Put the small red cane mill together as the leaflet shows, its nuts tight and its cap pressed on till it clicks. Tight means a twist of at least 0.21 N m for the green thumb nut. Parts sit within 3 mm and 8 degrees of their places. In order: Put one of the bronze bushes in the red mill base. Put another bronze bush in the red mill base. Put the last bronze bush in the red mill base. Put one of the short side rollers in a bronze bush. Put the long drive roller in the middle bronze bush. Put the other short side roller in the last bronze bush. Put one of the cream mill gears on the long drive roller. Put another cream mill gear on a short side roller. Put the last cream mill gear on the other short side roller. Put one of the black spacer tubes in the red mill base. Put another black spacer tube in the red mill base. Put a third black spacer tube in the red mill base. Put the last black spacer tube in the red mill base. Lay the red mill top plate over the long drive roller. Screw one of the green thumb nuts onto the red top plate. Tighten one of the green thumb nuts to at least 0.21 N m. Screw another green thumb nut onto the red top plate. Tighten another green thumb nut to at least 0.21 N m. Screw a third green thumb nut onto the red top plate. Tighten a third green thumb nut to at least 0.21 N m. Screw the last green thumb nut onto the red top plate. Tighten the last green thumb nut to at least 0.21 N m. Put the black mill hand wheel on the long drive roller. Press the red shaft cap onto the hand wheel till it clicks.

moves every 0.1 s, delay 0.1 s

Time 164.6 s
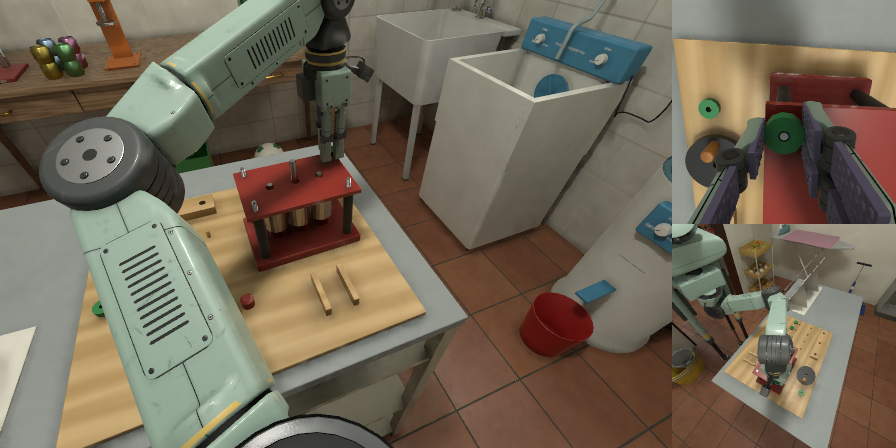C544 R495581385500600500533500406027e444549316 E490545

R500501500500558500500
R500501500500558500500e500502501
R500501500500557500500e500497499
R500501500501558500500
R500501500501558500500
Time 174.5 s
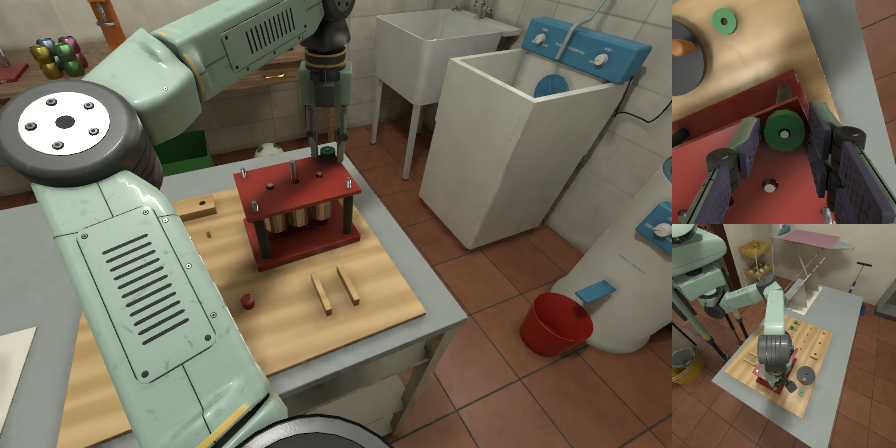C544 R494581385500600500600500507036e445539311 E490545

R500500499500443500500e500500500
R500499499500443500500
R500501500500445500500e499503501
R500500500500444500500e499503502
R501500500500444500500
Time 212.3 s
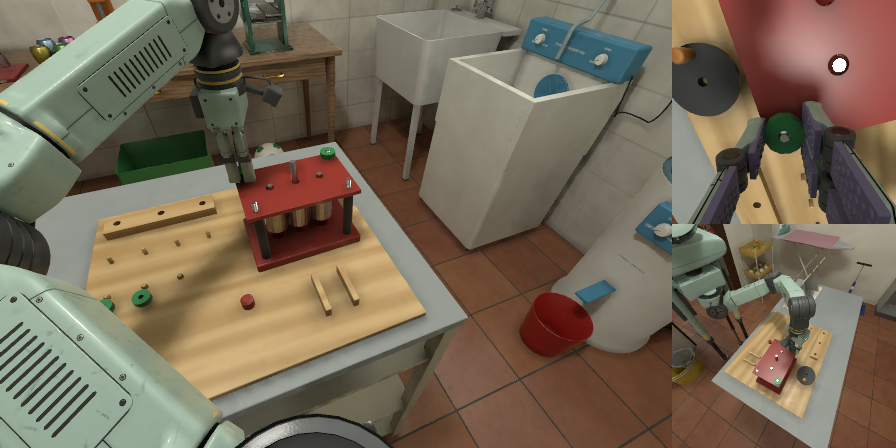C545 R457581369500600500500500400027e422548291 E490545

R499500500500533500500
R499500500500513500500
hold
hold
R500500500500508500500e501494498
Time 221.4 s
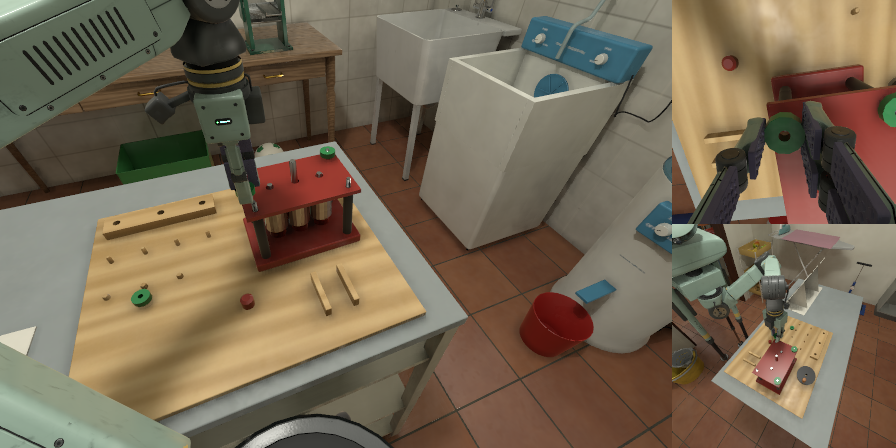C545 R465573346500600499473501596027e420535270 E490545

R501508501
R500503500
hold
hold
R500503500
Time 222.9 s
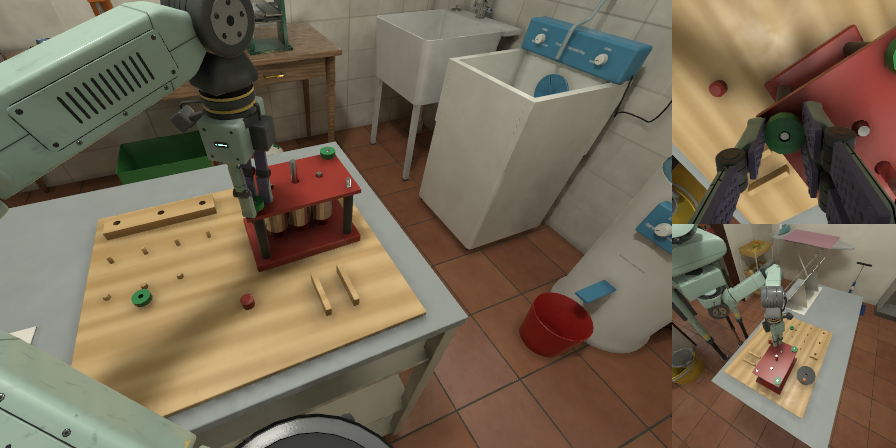C544 R466581346500600500530500595027e416543274 E490545

R499501500500558500500e499504502
R499501500500558500500e500499500
R499501501500557500500e500498499
R500501501500557500500e500500500
R500501501500557500500e501498500
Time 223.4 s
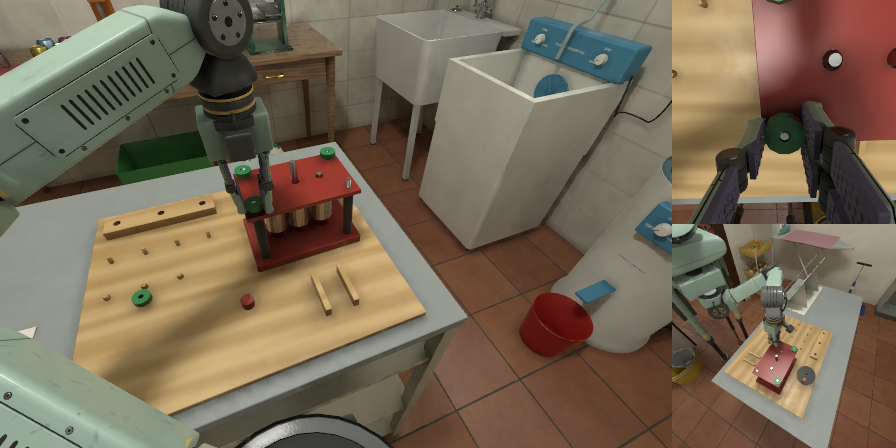C544 R466581346500600500597500524027e415547276 E490545

R499501501500556500500e500504503
R499501501500557500500e500501501
R499501501500557500500e500501501
R500501501500557500500e500499500
R500501501500557500500e501498500
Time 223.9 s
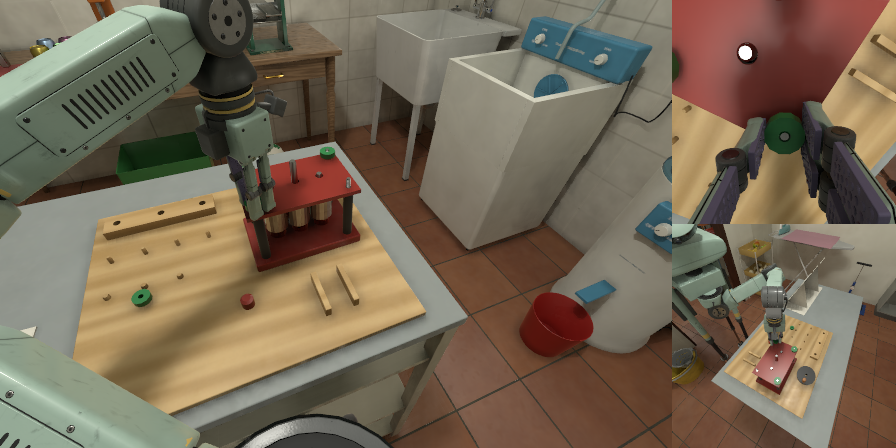C544 R466581347500600500571500430027e415547277 E490545

R500501501500557500500e500500500
R500501501500557500500e500499499
R500501501501557500500e499503501
R500501501501557500500e500501500
R500501501500558500500e500502502
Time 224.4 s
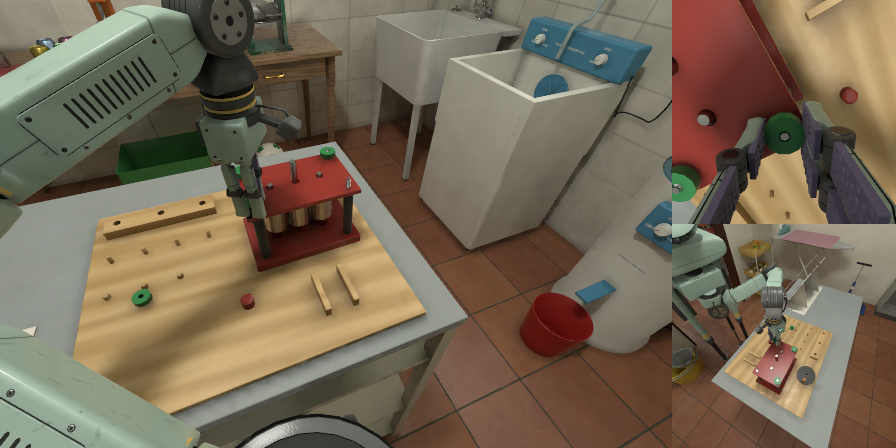C544 R466581346500600500477500403027e416547277 E490545

R500501501501557500500e500499499
R500501501501558500500e500498498
R500501500500557500500e500501500
R500501500500557500500e499502500
R500501500500556500500e499504502
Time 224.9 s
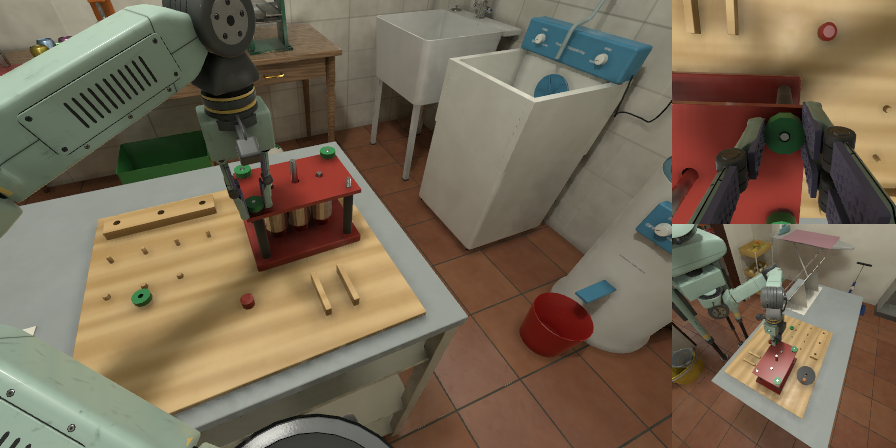C544 R466581346500600500405500469027e416547277 E490545

R500501500500554500500
R500501501500535500500
R500501501500514499500
hold
hold
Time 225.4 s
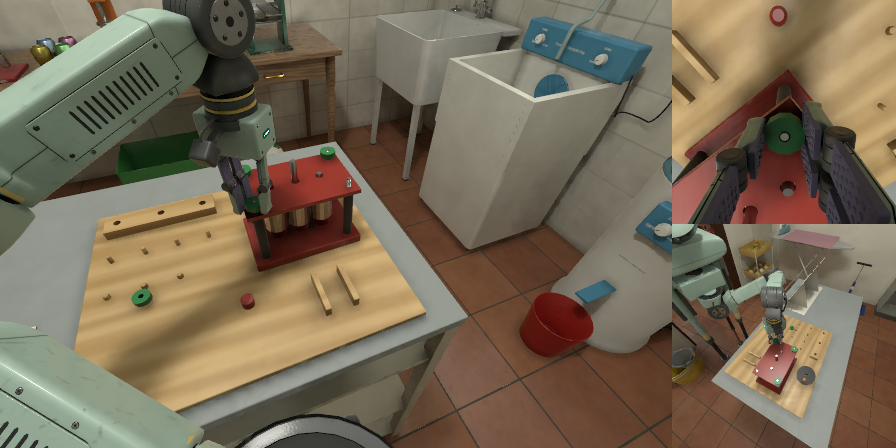C544 R466581346500600500404500529027e415551279 E490545

R500500500500500500500
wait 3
R500501501500501500514
R500501501500498500509
R500501501500480500500
R500500500500459500500
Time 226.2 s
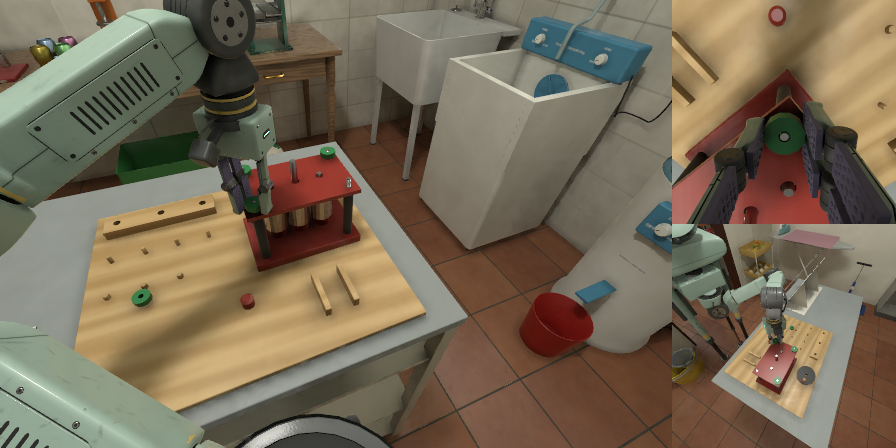C544 R466581346500600500404500529031e415551279 E490545

R500499500500447500500
R500500500501447500500e506475486
R500500501501446500500
R500500500500446500500e504485491
R499499500500446499500e502493496
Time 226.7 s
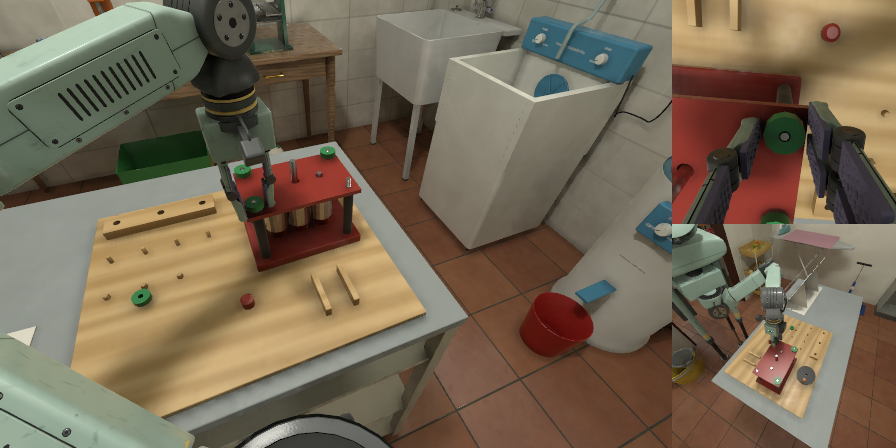C544 R466581347500600500416500446036e418540273 E490545

R499500500500446499500e499501499
R499500500500446500500e500500499
R500500500500446500500e500501500
R500500500500446500500e499502501
R500500500500446500500e500499500
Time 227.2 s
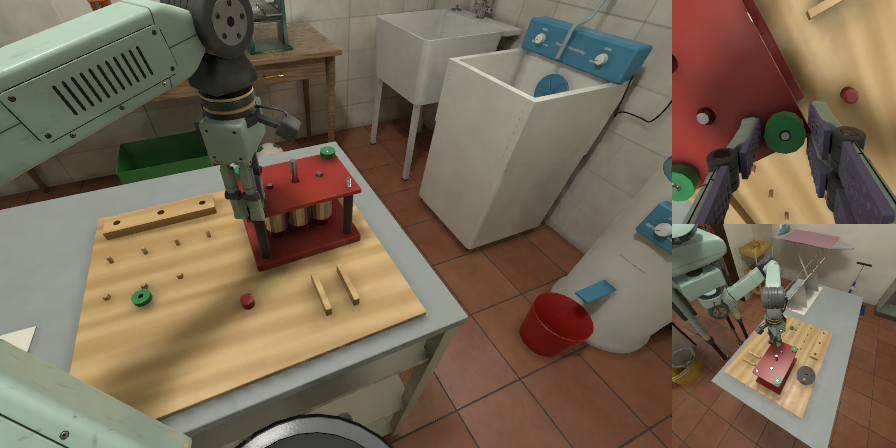C544 R466581346500600500498500400036e418539272 E490545

R500500500500445500500e500501501
R500500500500446500500e500500499
R500500500500446500500e500501500
R499500500500446500500e500501501
R500500499500446500500e500500500
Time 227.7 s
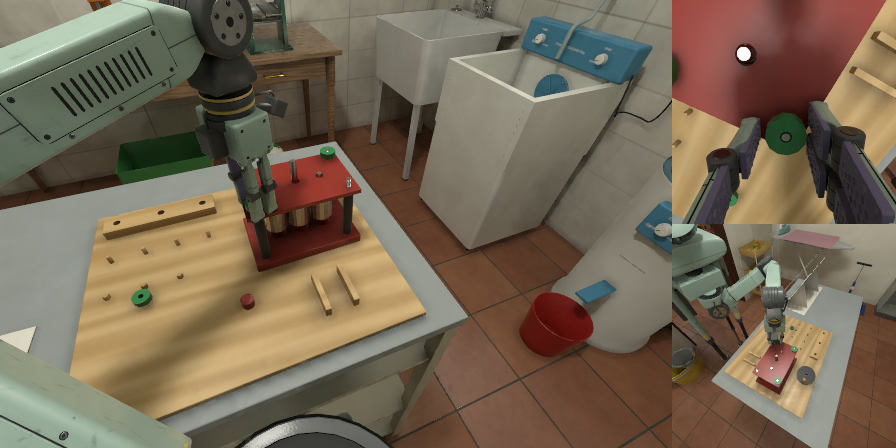C544 R466581346500600500582500442036e418539272 E490545

R500500499500446500500e499502501
R500500499500445500500e500500500
R500500500500446500500e501499500
R500500500500445500500e500501501
R500500500500445500500e501499500
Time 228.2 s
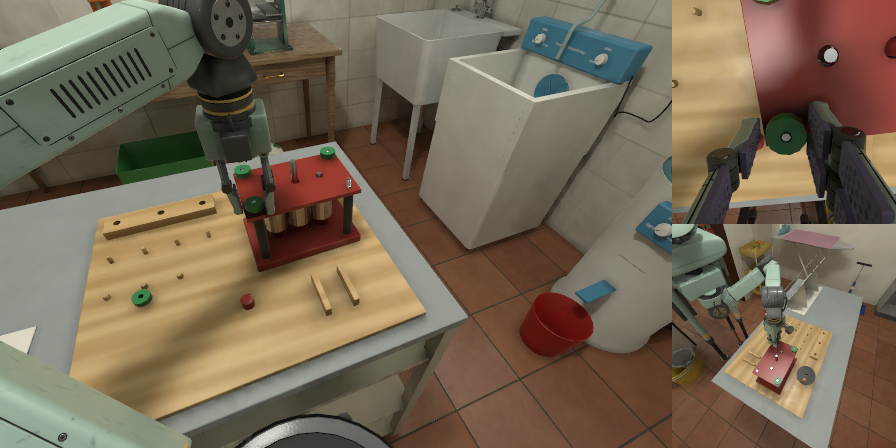C544 R466581346500600500594500535036e418539272 E490545

R501499500500445500500e500500501
R501499500499449500482e502495499
R500499500500466500500
R499500500500488500500
R500500499500518500500
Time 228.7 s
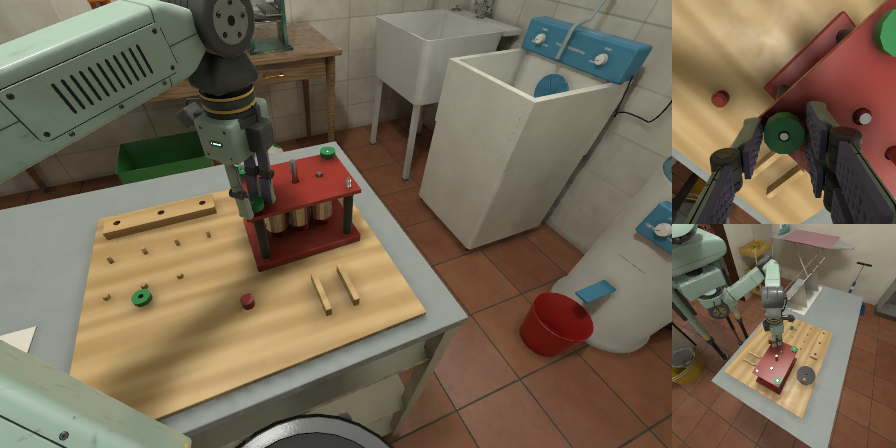C544 R466581346500600500533500594029e418537271 E490545

R500500500500542500500
R500500500500555500500
R500500500500557500500
R500500500500555500500e497514508
R500500500500555500500e499506504
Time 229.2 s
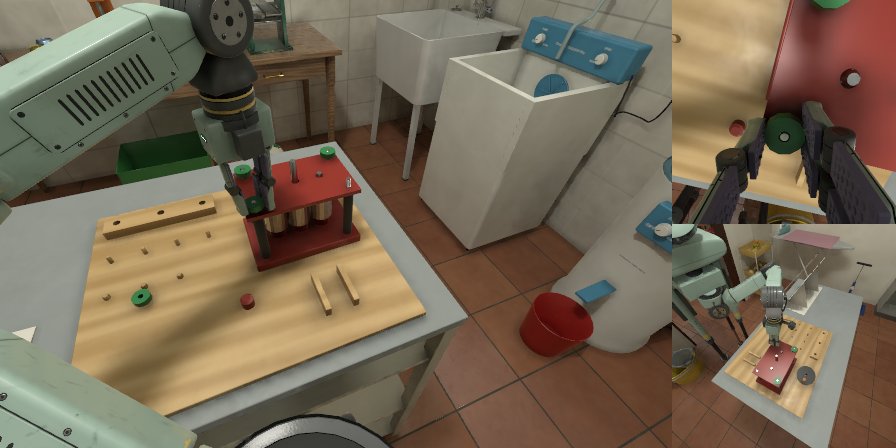C545 R466581346500600500585500553027e416546275 E490545

R499500500500556500500e500500500
R499500500500556500500e501497499
R499500500500556500500e500500500
R500500500500555500500e500501501
R500500500500556500500e500502502
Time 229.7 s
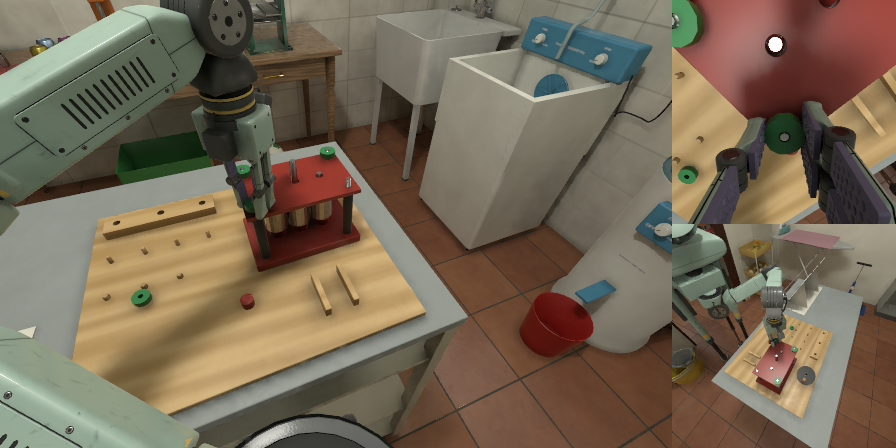C544 R466581346500600500591500458027e415547276 E490545

R499500500500556500500e501497499
R499500500500556500500e501499501
R499500500500556500500e501498500
R499500500500556500500e500502502
R500500500500556500500e500500501
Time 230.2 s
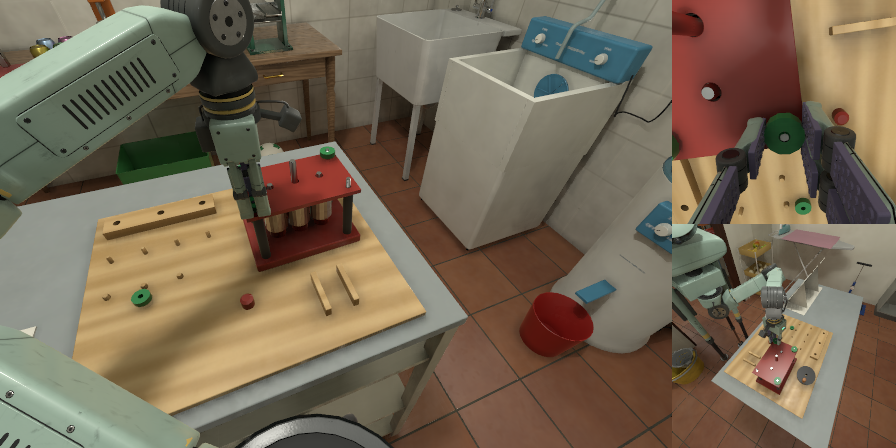C544 R466581346500600500514500401027e416547276 E490545

R500500501500556500500e501498500
R500500501500556500500e500500500
R500500500500557500500e500501500
R500500500500556500500e499503501
R500500500500556500500e500498499
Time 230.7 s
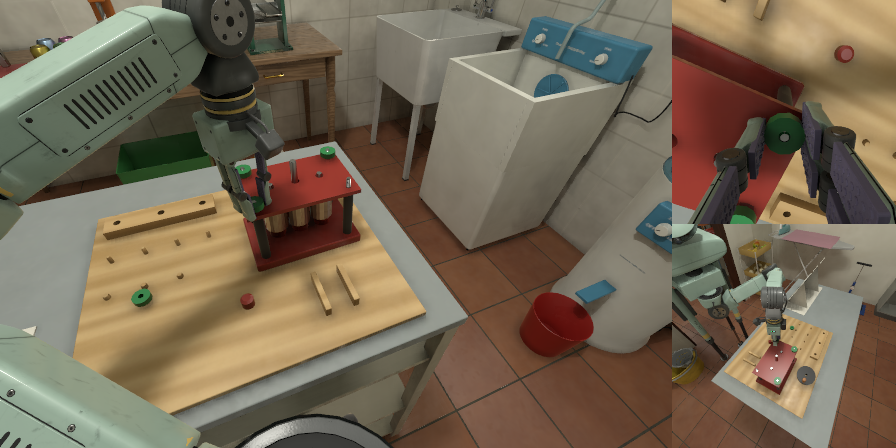C544 R466581346500600500424500435027e416547277 E490545

R500500500500556500500e499503501
R500500500500555500500e499504501
R500500500500552500500e499504501
R500500500500534500500
hold
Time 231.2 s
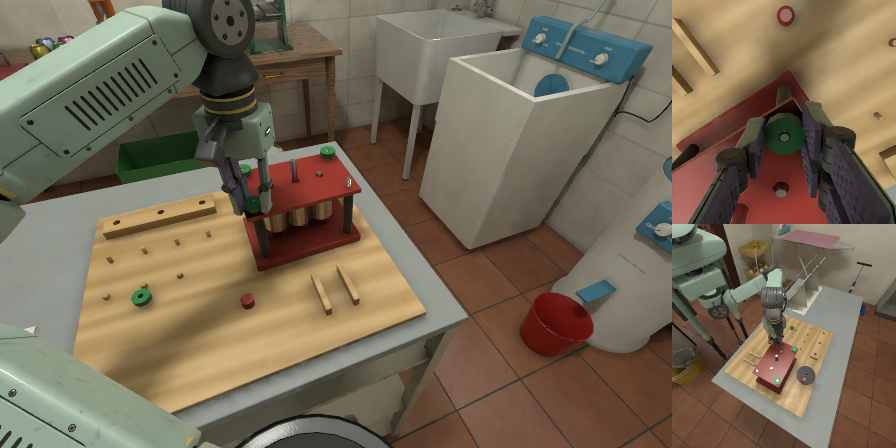C544 R466581346500600500404500527027e415548277 E490545

hold
hold
R500500501500501499514
R500500501500499499509
R500499501500480500500
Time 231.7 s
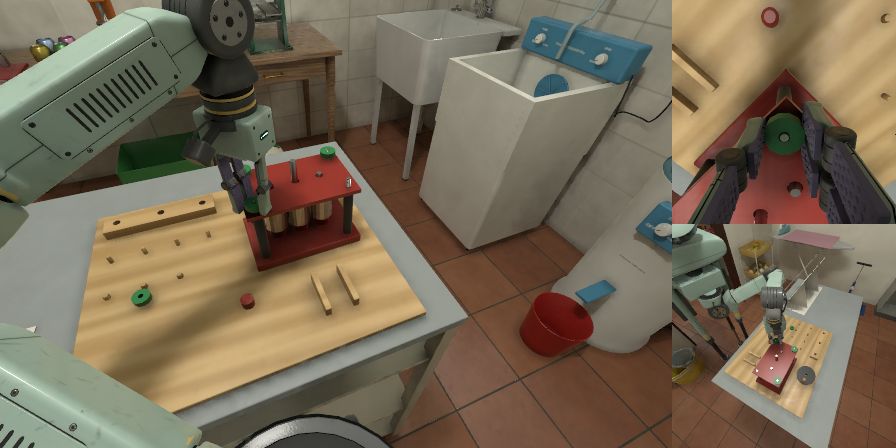C544 R466581346500600500408500539030e415549278 E490545

R500499500500459500500e504479489
R500500500500447500500
R500500500500445500500
R500500500500445500500e505485492
R499500500500445500500e503491494
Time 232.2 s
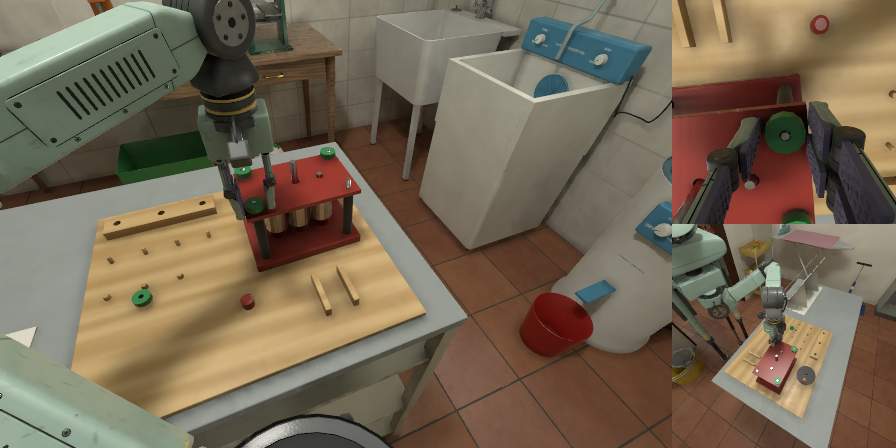C544 R466581346500600500407500463036e417541273 E490545

R500500500500446500500e500500499
R500500500500445500500e500500500
R500500501500445500500e500500500
R499500500500445500500e500501500
R500500500500445500500e500499499
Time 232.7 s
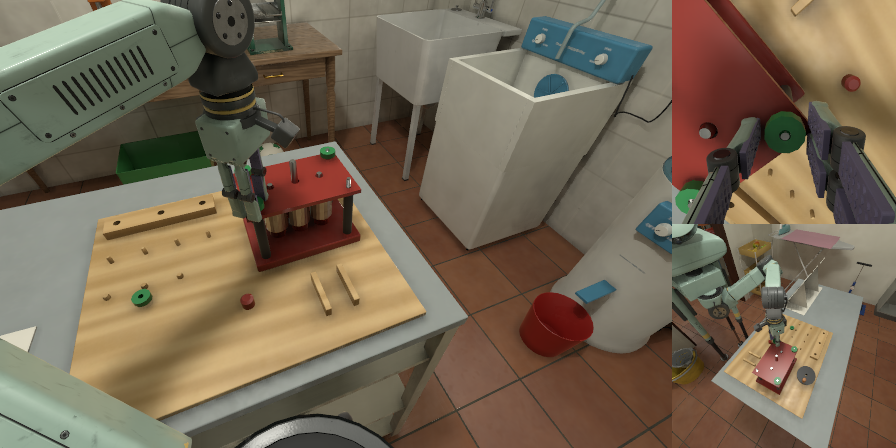C544 R466581347500600500479500402036e418538272 E490545

R500500500500445500500e499502500
R500500500500444500500e500499499
R499500500500445500500e500501500
R499499500500445500500e499501500
R500500499500444500500e500499499
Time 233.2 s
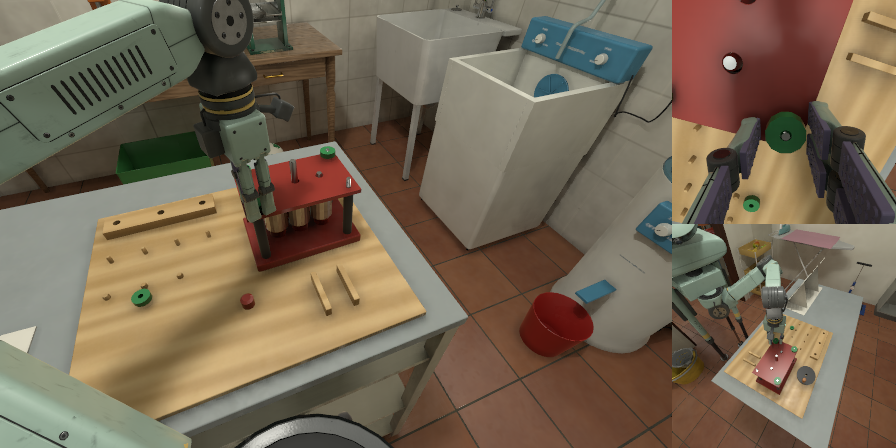C544 R466581346500600500570500428036e418538272 E490545

R500500499500445500500e500500500
R500500499500445500500e501499500
R500500500500445500500e500500500
R500500500500445500500e500501501
R500500500500446500500e501499500
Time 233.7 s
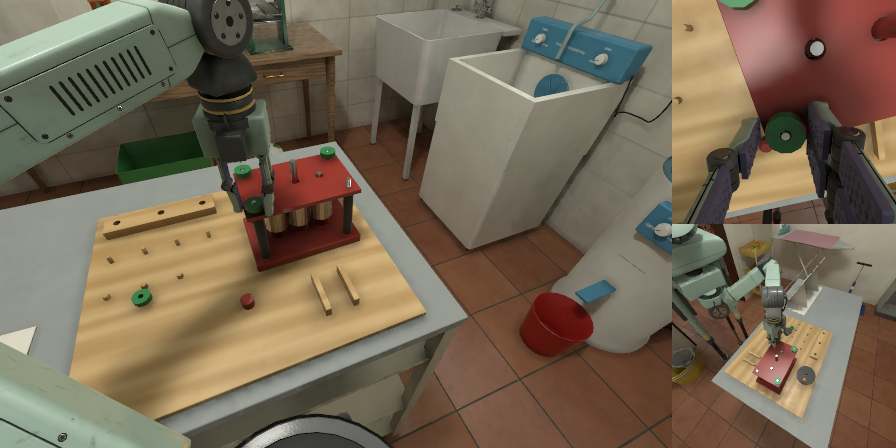C544 R466581346500600500598500520036e418538271 E490545

R500500500500446500500e500501501
R500500499500445500500e501498500
R501499500500448500482e500500501
R500499500500465500500
R500500500500489500500
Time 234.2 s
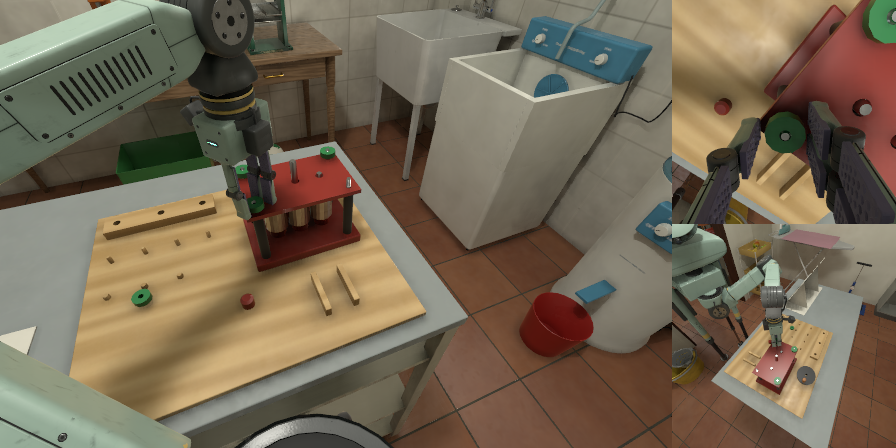C544 R466581346500600500542500591035e418538271 E490545

R500500500500519500500
R500500500499542500500e493521511
R500500500499553500500
R500500500500554500500
R500500500500555500500e497510504
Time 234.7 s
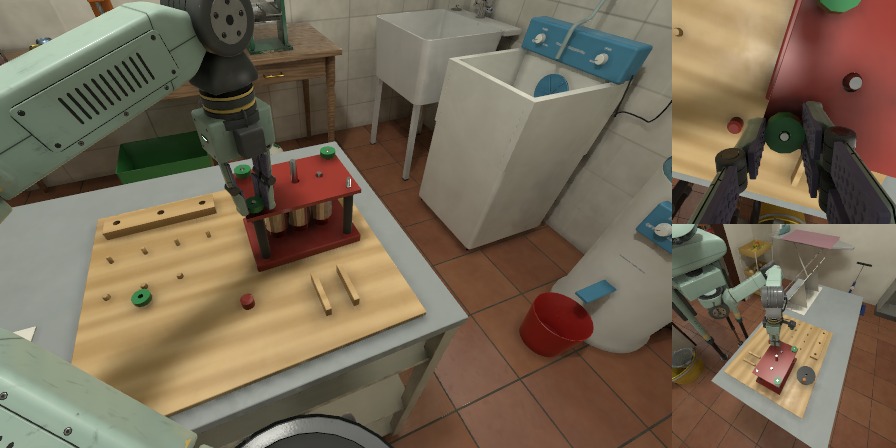C545 R466581346500600500582500557027e416544275 E490545

R500500500500555500500e500499499
R500500500500554500500e500499499
R499500500500555500500e500501500
R499500500500556500500e499503501
R499500500500554500500e500498499
